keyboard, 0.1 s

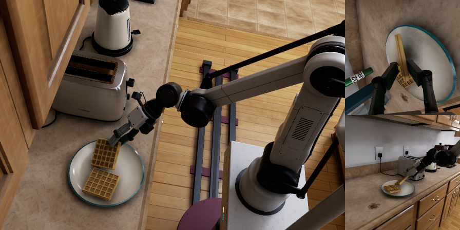R -23 1040 626, -62 70 -35, 61 71 35, 20. Camera 1130, 13 80 59, 99 -16 0

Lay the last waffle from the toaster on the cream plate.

> d2 f7 w1 l1 z16
